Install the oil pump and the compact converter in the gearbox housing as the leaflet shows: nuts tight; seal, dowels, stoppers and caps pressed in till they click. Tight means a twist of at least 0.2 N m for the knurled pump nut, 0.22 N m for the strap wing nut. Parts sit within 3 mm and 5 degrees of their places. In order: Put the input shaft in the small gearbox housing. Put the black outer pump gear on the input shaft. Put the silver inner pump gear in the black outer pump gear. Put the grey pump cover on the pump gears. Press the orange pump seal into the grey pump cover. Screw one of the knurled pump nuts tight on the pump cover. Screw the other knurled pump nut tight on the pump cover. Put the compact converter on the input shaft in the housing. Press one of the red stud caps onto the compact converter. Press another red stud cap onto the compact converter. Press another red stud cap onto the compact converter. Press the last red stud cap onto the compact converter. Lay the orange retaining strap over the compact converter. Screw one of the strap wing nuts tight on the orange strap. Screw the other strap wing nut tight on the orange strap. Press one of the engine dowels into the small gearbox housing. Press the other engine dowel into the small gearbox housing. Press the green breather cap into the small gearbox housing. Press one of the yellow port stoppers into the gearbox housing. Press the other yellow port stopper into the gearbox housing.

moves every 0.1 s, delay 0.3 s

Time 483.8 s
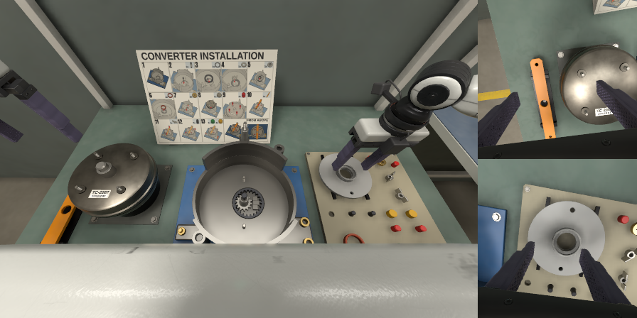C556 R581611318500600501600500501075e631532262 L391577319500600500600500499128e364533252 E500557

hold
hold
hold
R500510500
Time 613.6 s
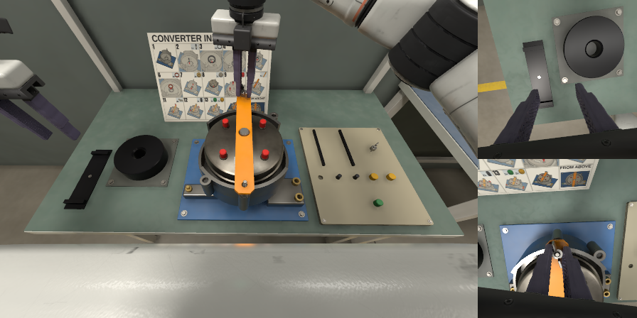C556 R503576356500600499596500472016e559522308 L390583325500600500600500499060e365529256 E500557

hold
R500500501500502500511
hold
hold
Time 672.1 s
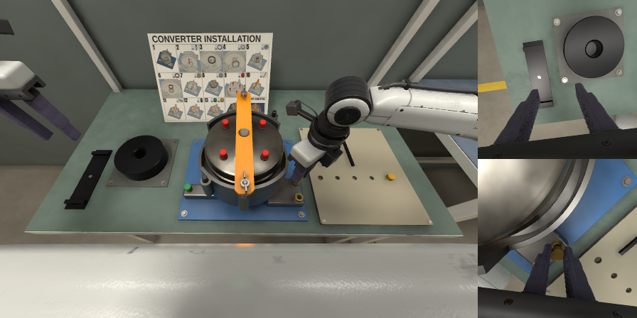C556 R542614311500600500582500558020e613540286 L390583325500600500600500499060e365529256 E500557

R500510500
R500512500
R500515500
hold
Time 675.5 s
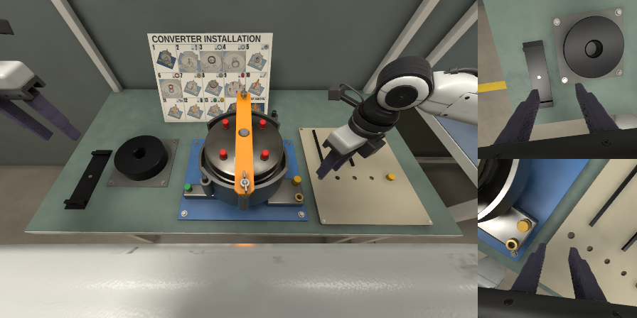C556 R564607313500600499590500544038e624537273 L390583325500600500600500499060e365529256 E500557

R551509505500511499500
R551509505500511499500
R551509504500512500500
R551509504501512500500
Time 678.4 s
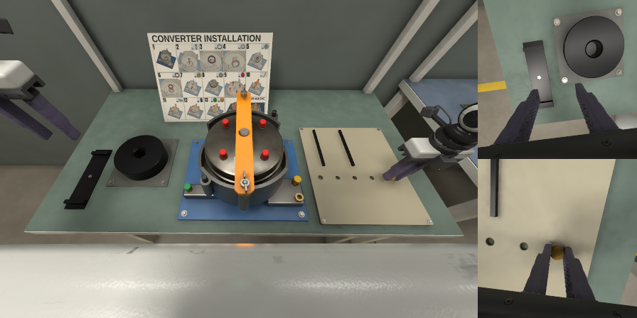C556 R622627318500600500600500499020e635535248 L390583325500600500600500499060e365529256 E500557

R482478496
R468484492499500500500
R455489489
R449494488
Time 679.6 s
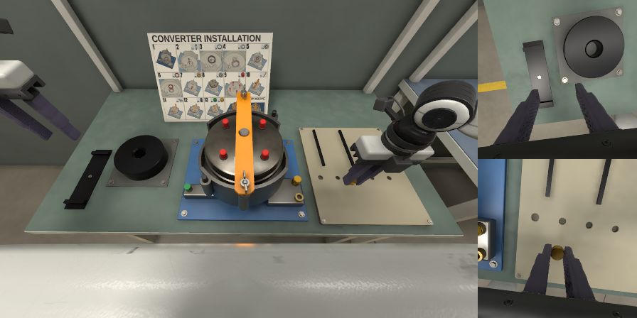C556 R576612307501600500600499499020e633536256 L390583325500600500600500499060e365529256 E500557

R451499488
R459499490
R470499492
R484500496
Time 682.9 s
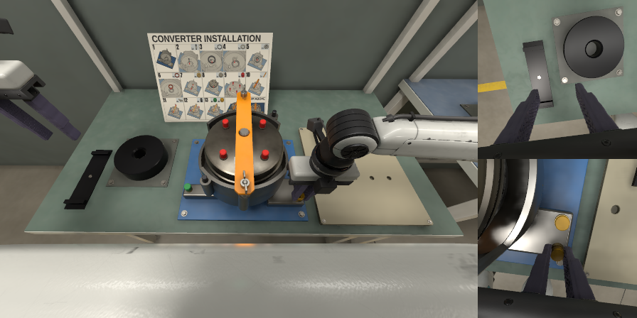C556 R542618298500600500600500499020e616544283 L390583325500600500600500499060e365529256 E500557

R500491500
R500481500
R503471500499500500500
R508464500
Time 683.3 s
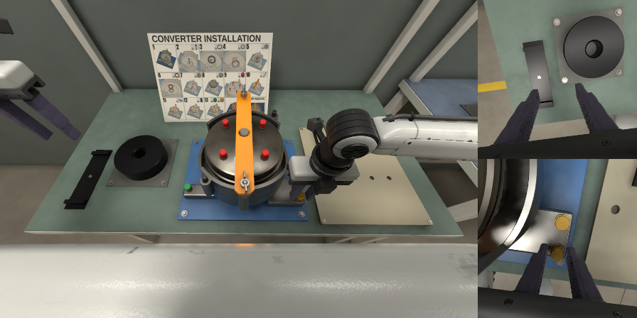C556 R542618298500600500600500499032e616543283 L390583325500600500600500499060e365529256 E500557

R519463500
R530466499
R537471499
R541476500
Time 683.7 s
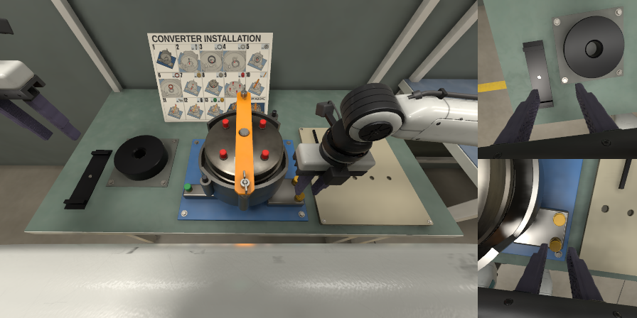C556 R544605298500600500600500499032e617538282 L390583325500600500600500499060e365529256 E500557

R542479500
R541480499
R532481499
R522484500
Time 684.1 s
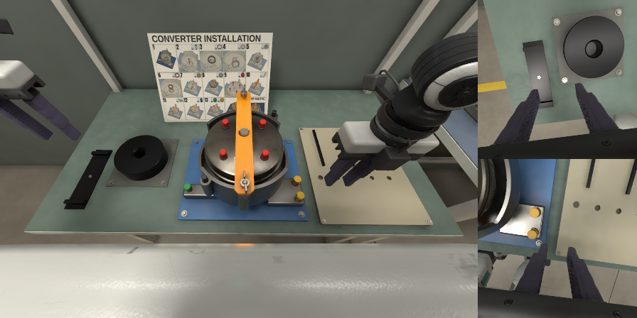C556 R560592298499600500600501499032e628532267 L390583325500600500600500499060e365529256 E500557

R511490500
R503497500
hold
hold
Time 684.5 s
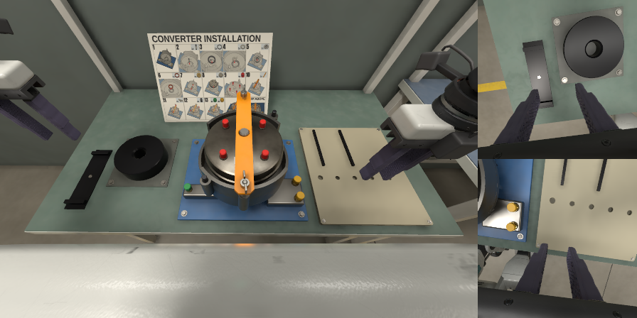C556 R574584298499600500600501499032e634530254 L390583325500600500600500499060e365529256 E500557

hold
R500500500
hold
hold
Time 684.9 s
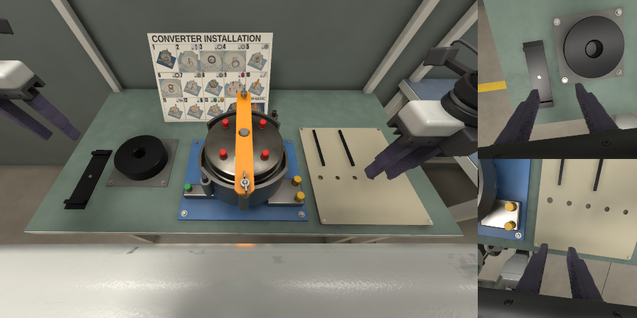C556 R575583298500600499600500499032e634529254 L390583325500600500600500499060e365529256 E500557

hold
hold
hold
hold
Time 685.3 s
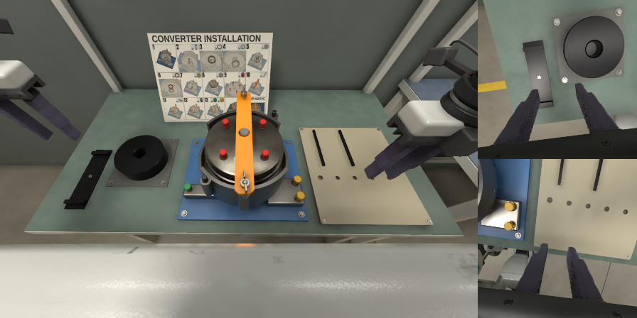C556 R575583298500600499600500499032e634529254 L390583325500600500600500499060e365529256 E500557

hold
hold
hold
hold
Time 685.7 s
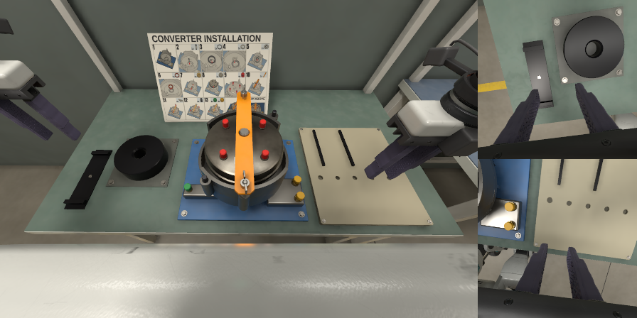C556 R575583298500600499600500499032e634529254 L390583325500600500600500499060e365529256 E500557

done
